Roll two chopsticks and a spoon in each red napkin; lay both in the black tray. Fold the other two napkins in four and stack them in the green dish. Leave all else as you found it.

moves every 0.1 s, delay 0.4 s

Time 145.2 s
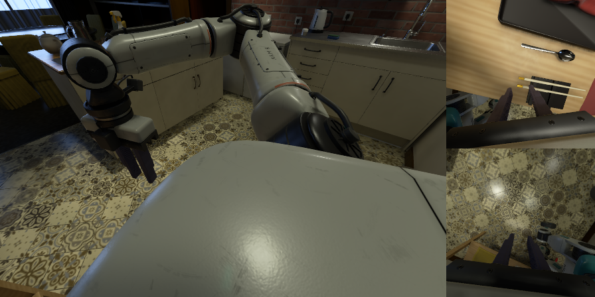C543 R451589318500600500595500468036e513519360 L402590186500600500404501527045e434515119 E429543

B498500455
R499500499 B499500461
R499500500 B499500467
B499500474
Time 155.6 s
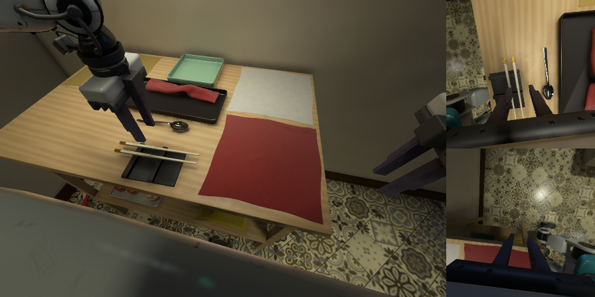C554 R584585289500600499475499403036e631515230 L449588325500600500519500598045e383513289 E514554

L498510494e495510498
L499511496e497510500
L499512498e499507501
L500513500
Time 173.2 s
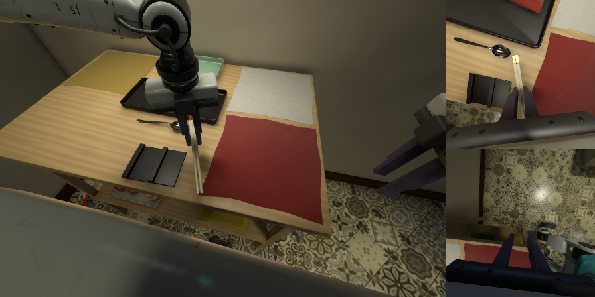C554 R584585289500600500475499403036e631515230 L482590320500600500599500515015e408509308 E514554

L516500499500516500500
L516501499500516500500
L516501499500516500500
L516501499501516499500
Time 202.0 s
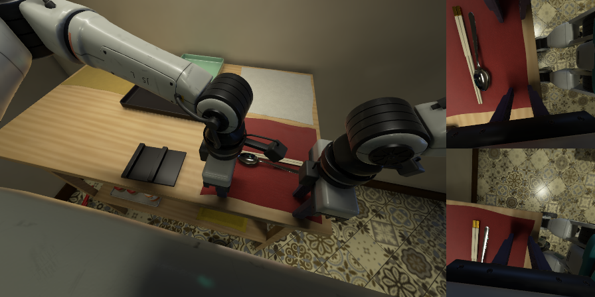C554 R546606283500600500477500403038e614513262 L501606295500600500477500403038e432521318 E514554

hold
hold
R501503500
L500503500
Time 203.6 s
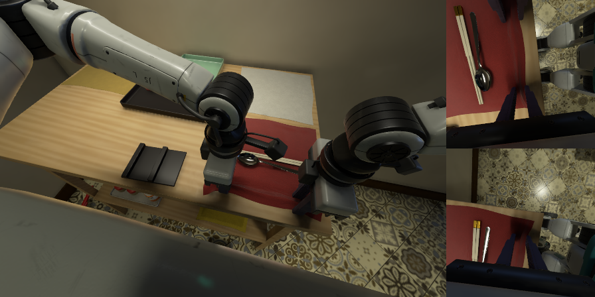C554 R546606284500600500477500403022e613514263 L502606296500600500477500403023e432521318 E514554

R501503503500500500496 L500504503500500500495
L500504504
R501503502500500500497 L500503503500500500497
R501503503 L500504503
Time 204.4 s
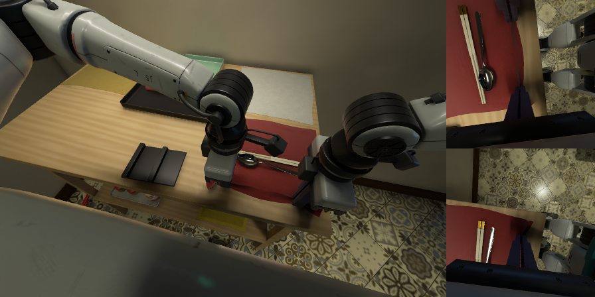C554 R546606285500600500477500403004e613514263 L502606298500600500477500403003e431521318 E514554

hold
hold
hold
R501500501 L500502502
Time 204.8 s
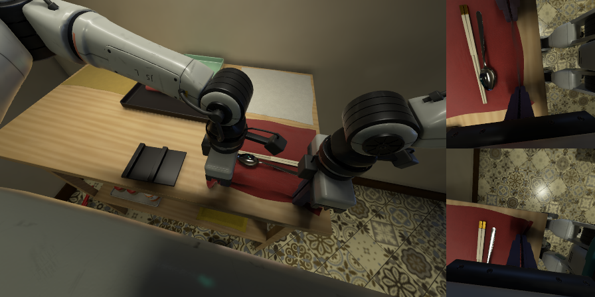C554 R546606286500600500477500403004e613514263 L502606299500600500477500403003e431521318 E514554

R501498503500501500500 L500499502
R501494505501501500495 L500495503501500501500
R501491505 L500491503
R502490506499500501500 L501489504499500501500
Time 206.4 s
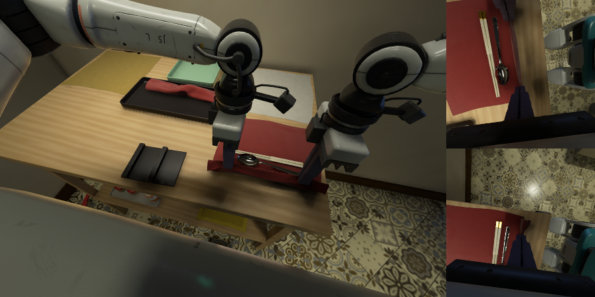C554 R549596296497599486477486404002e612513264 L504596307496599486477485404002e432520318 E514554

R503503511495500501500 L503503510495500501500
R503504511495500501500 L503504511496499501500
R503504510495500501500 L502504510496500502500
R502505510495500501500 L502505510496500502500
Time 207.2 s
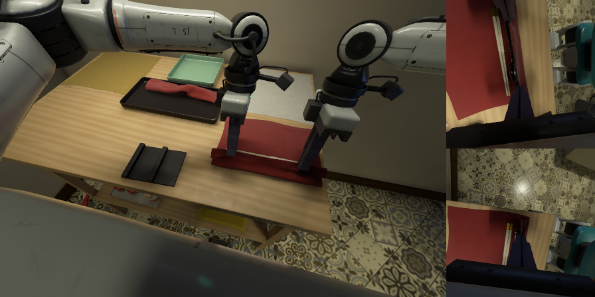C554 R551597305493595471477470407002e606518271 L506597316493596472478471407002e438525319 E514554

R502507508497500501500 L502507508496500501500
R502505506498500500500 L502505506
R501503504499500500500 L502503503499500500500
R501502502 L500502502
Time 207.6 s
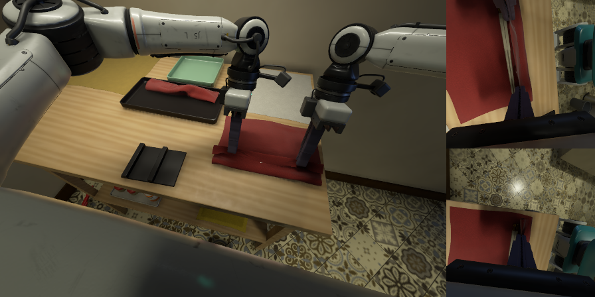C554 R552600309491593465478464409002e602522274 L507600320491593465478464409002e442529320 E514554

hold
hold
hold
hold
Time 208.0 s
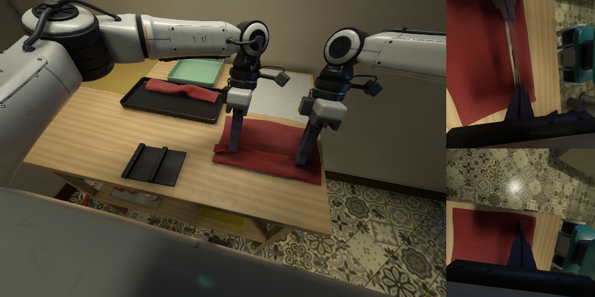C554 R552602311491592463478462410002e601523276 L507602322491592463479461410002e444531320 E514554

R500498500499500500518 L501497500499500500518
R500497501 L501496500
R500498502 L501497501500500500500
R500500502 L501499502501500500500
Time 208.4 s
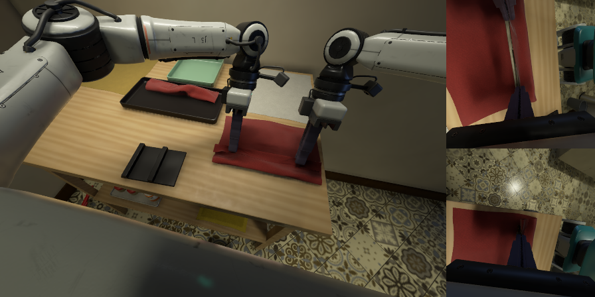C554 R553602311491592463478462410002e601523276 L507602322491592463479462410002e444531320 E514554

R501501503502500500500 L501500503503500499500
R501501504504500499500 L501501504504500499500
R502501507506500499500e502493498 L501502507505500499500
R502502510507500498500 L502502510507500498500
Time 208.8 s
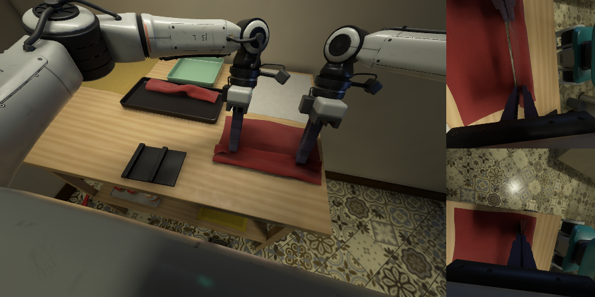C554 R553601312491592462478461410018e600523276 L508601323491592463479462410020e445530320 E514554

R503503512508500498500 L503502513508500498500
R503503513509500498500 L503503514509500498500
R504502514509500498500 L504502514509500498500
R504501514509500498500 L504501514509500498500
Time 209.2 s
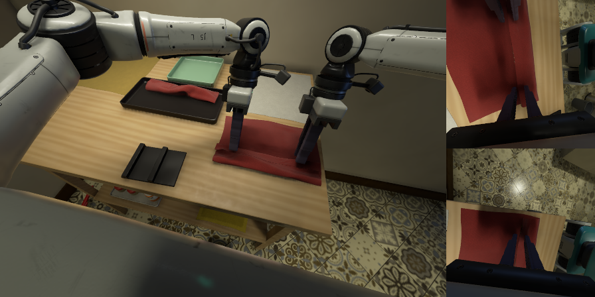C554 R553602314492595468478468408020e601522276 L508602325492595469478468408020e444530319 E514554

R504499514508500498500 L504500514509500498500
R503497514508501498500 L503497514508500498500
R503492513507500498500 L502492512507500498500e498489499
R502487510507500498500 L502487509507500498500
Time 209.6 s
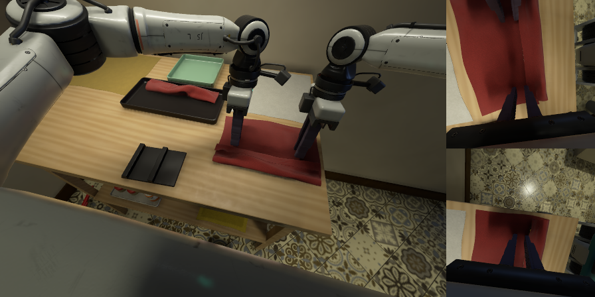C554 R555603321496598483477482404020e602520274 L510603332496598483477482404020e442527319 E514554

R501483505507500499500 L501483505507500498500
R500483501506500499500e505485491 L501483502506500498500
R500489500e501488495 L501489500
Re500497499 L500496500501500500500
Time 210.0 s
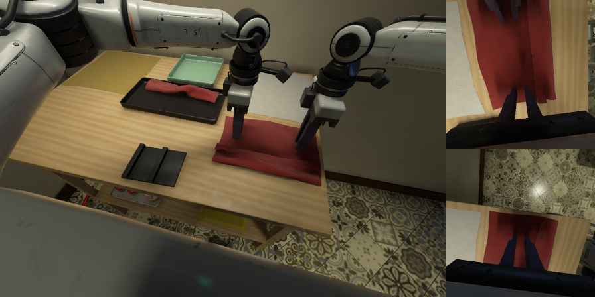C554 R556600326498600492477492403020e603519273 L511600336498600493477493403020e441525319 E514554

R500500500500500500500
hold
R500500500
R500500500500500500503 L500501500500500500503
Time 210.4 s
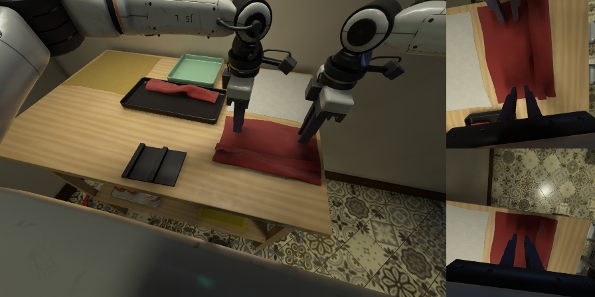C554 R556595326500600499476499403020e604513271 L511594337500600500477500403020e439520318 E514554

R502500499500500502500 L498500500499500499500
R504499496501500504509 L496500500499500497509
R508498493502500507500 L494500499499500494500
R511497492503500511517 L492500499498500492516
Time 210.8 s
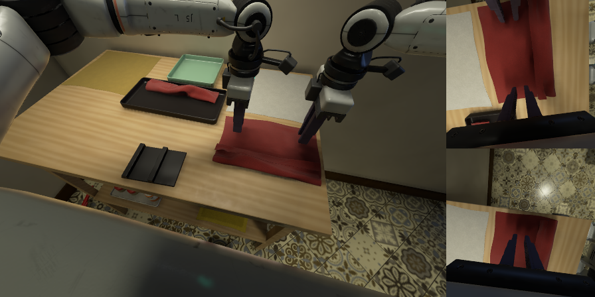C554 R556595326500600500476500403020e605514271 L511595337500600500477500403020e439520318 E514554

R513497490503500513500 L490499499498500491500
R513497490503500513507 L489499499497500491507
R513496490503500513500 L489499499497500491500
R513496490503500513508 L490499499497500490507
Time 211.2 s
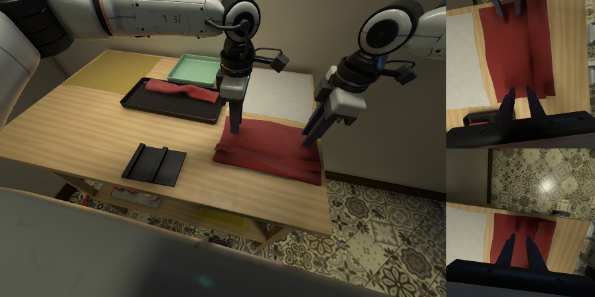C554 R559594324492600502476500403036e609515267 L509595337506600499477500403036e434521318 E514554

R513496489503500513500 L490498499498500490500
R513496489503500513507 L489499499498500491507
R513497490503500513500 L489499499497500491500
R512497490503500513504 L489499499497500490507
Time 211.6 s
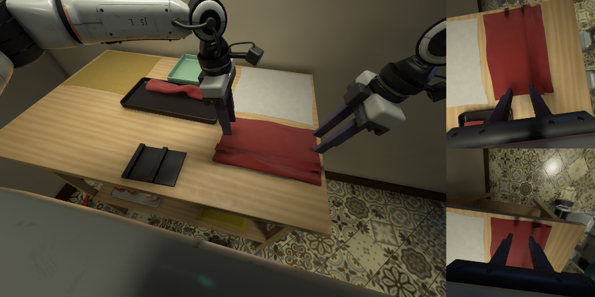C554 R565592319470595507476500403052e624522250 L504594337522597495477500403050e418525316 E514554

R509499491503500512500 L489498500498500490500
R506501492503500512504 L489498499498500491506
R504503492503500513500e506510479 L489498500497500491500
R503503493503500513504e505509481 L489499499497500491508
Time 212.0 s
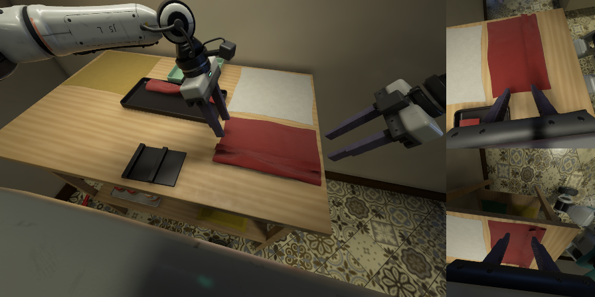C554 R570591315452587511476500403063e631528237 L499593336536593491477500403064e406529311 E514554

R503504493503500513500e503509485 L489498500498500490500
R503504493503500513504 L489498499498500490506
R502504492503500513500 L489498499497500491500
R503503492503500513503 L489497499497500491507
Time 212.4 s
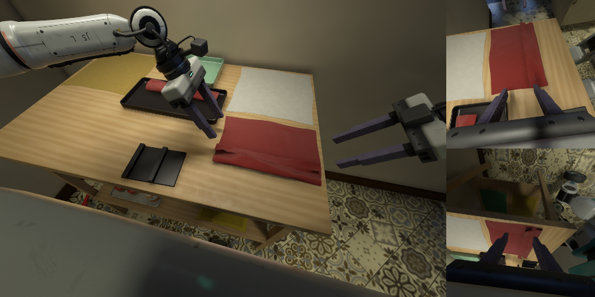C554 R572592311436575515477500403071e634533228 L495593336549587488477500403078e397533306 E514554

R503504493503500513500 L489498500498500491500
R503504493503500513504 L489498500498500490507
R503504492503500513500 L489498500497500490500
R504503492503500513504 L489497499497500491507
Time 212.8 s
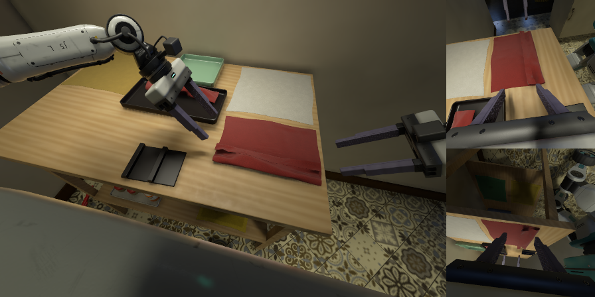C554 R574593308423561518477500403078e635537222 L490591336561578485477500403091e389537300 E514554

R504503493503500513500 L489497499498500491500
R503503493504500513504 L489498500498500491507
R502503494503500512500e498517498 L489498500498500491500
R502504494503500511500e496527495 L489497499498500491507
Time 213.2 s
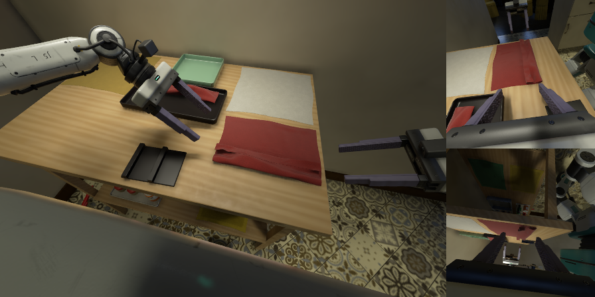C554 R575594305413546521477500403086e635540220 L486590336570569483477500403105e385539296 E514554

R502507495503500512500e494533496 L489497499498500491500
R502510496503500513500e492534500 L489498499497501491506
R500511497503500513500e490535501 L489498500497501491500
R499511498502500512500e488534503 L490497500498500491503
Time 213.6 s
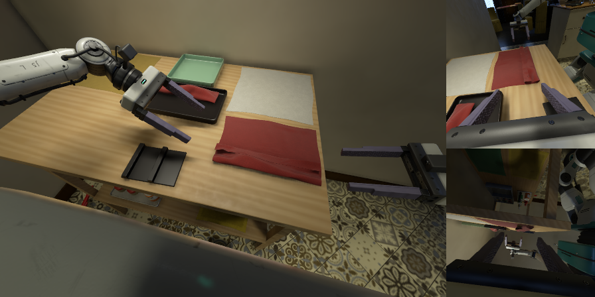C554 R576596302406525523477500403090e634549218 L480589335580557481477500403119e380542289 E514554

R499510499502500509500e489526504 L491497499498500493500
R500507500502500506500e492517503 L494498500499500495500
R500503500501500503500
L499500500
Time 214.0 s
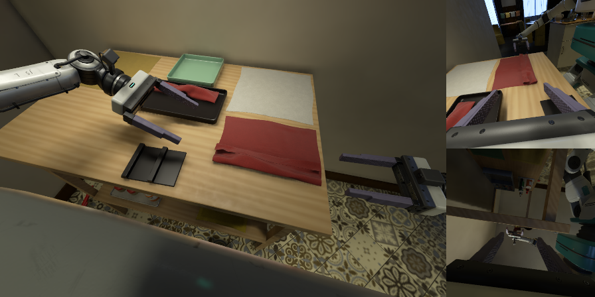C554 R577599301403508523477500403090e631559218 L476588335586546479476500403128e378543287 E514554

R499500500
hold
hold
hold
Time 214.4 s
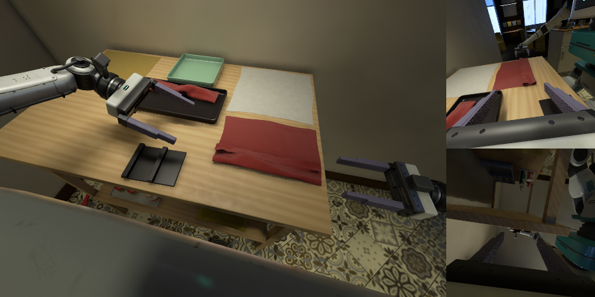C554 R577602301403500523477500403090e627568220 L474587335589541479476500403128e377544286 E514554

R497500500
R494500501e498504499
R489500503e496508498
R485499504e496509498
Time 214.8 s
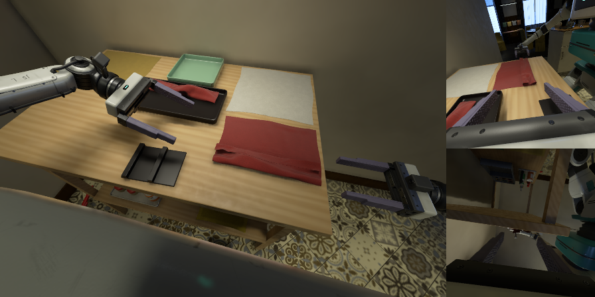C554 R577602301403500523477500403090e627568220 L473587335589541479476500403128e377544286 E514554

R483499504499500501500e495510498
R482500505e494511498
R481500505500500500500e493512498
R482500505e493512498
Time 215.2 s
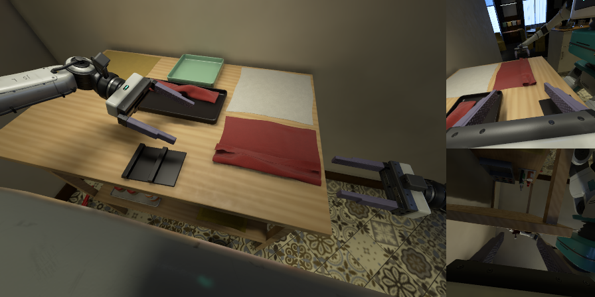C554 R572602302403500523477500403090e626570219 L474587335589541479476500403128e377544286 E514554

R482500504e493512499
R481500504e492513499
R481500504e491513499
R482501504e490513500
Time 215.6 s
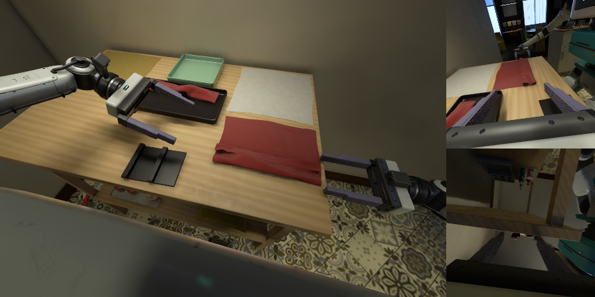C554 R565602304403500523477500403090e624574218 L474587335589541479476500403128e377544286 E514554

R482501505e490514501
R482501505e489514501
R481500504
R482500504
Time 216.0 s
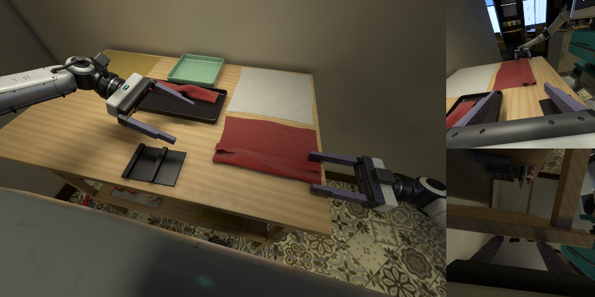C554 R556602306403500523477500403090e619581218 L474587335589541479476500403128e377544286 E514554

R482501504
R484501504
R488501503
R494501502500500500492
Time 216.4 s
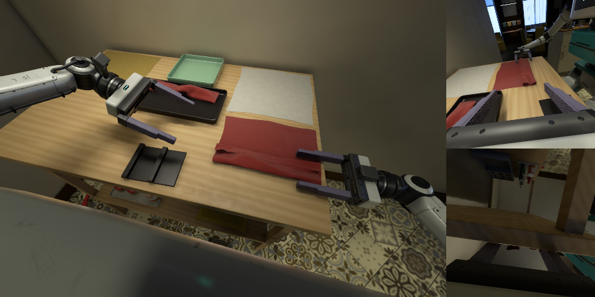C554 R548602308403500523477500403090e616586219 L474587335589541479476500403128e377544286 E514554

R498501501
R500501501500500500482
R500500501
R500500501500500500473
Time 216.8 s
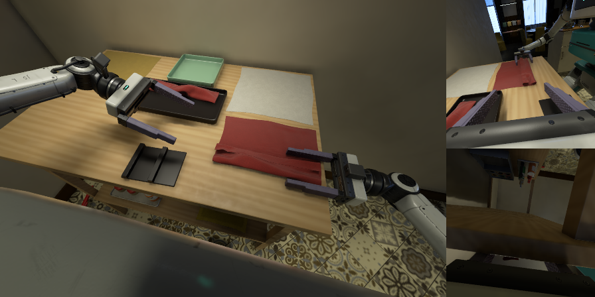C554 R543602309403500523477500403090e614587220 L474587335589541479476500403128e377544286 E514554

R500500501
R500500501500500500490
R501500502
R501500502500500500490
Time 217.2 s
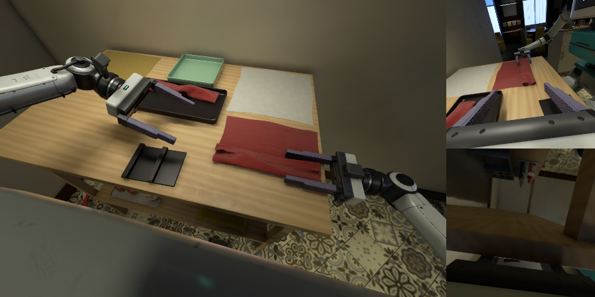C554 R543603309403500523477500403063e614588220 L474587335589541479476500403128e377544286 E514554

hold
R500500501500500500490
hold
R501500501500500500490
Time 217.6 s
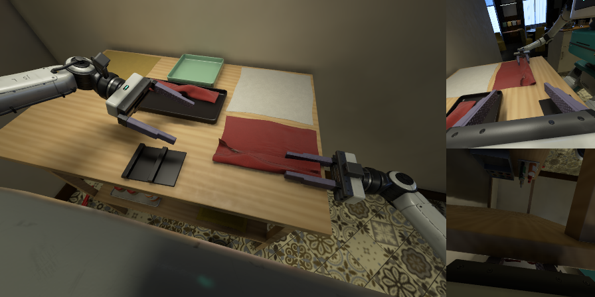C554 R543603310403500523477500403043e614588221 L474587335589541479476500403128e377544286 E514554

R501500502
R500500502500500500497
R500500501500500500490
hold
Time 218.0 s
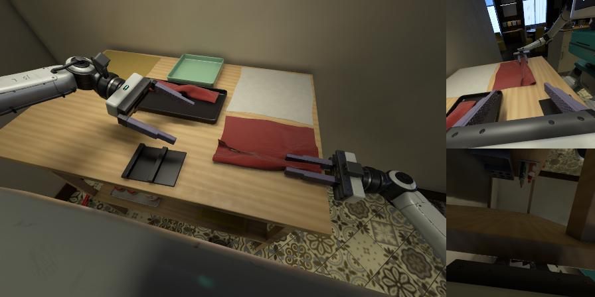C554 R543603310403500523477500403023e613588221 L474587335589541479476500403128e377544286 E514554

R500500500500500500506
hold
R500500500
hold
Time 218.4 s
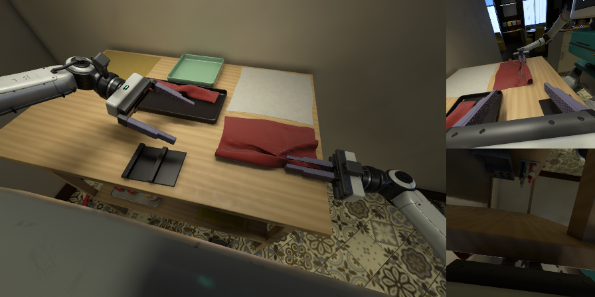C554 R543603311403500523477500403016e613588222 L474587335589541479476500403128e377544286 E514554

hold
hold
hold
R500500499500500500495
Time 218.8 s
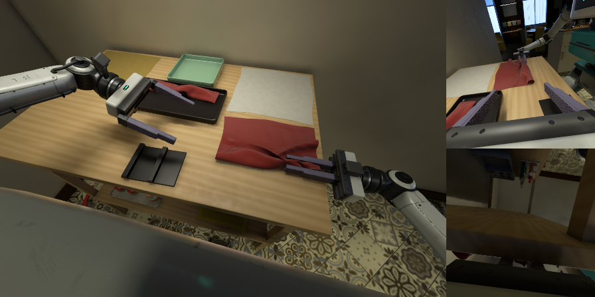C554 R543603311403500523477500403022e613588222 L474587335589541479476500403128e377544286 E514554

hold
hold
R500500500500500500495
hold
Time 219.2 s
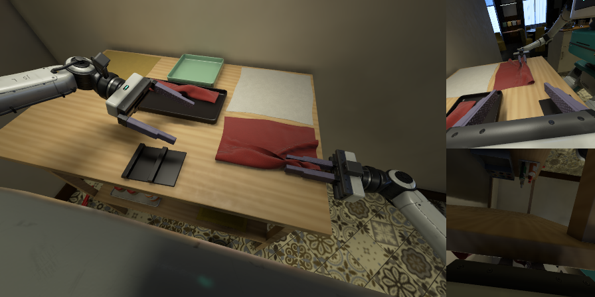C554 R543603311403500523477500403022e613588222 L474587335589541479476500403128e377544286 E514554

hold
hold
R500501500500500500495
hold
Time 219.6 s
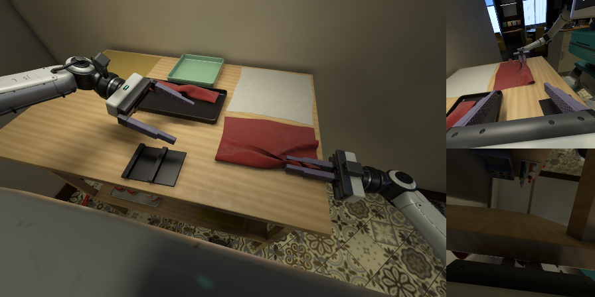C554 R543603311403500523477500403016e613588221 L474587335589541479476500403128e377544286 E514554

R500500500500500500504
hold
hold
hold
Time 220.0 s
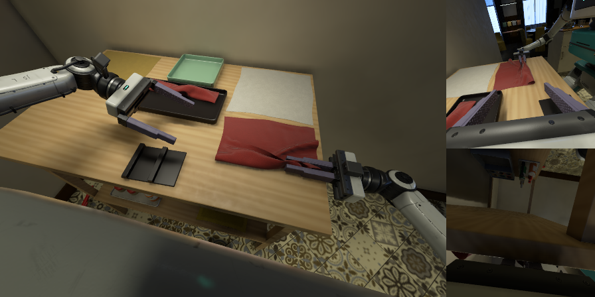C554 R543603311403500523477500403016e613588222 L474587335589541479476500403128e377544286 E514554

hold
hold
hold
hold
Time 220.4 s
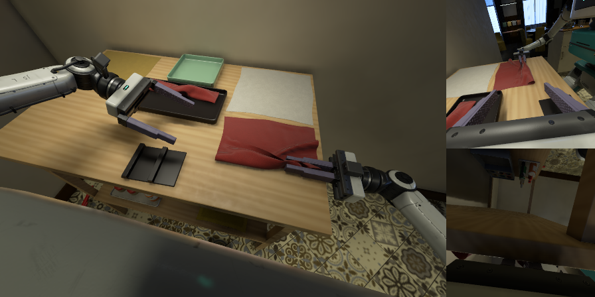C554 R543603311403500523477500403016e613588221 L474587335589541479476500403128e377544286 E514554

hold
hold
hold
hold
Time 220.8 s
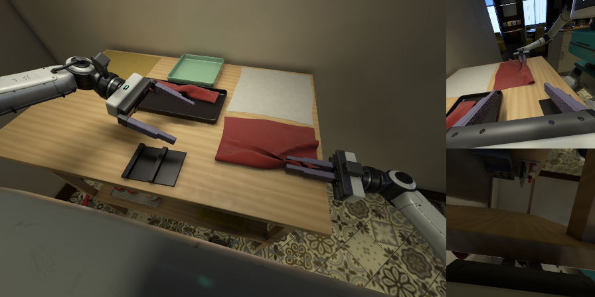C554 R543603311403500523477500403016e613588221 L474587335589541479476500403128e377544286 E514554

R500499501492500500500
R500497502485500500500
R501496502483500501500
R501497502484501502500e508491503
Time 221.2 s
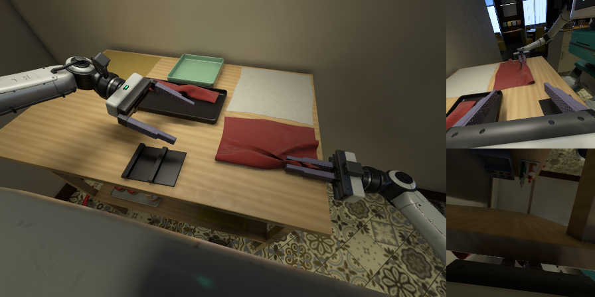C554 R543603311403500523477500403016e613588221 L474587335589541479476500403128e377544286 E514554

R500497502484501502500
R500497502484500502500
R501498502483500502500
R501498502483501502500
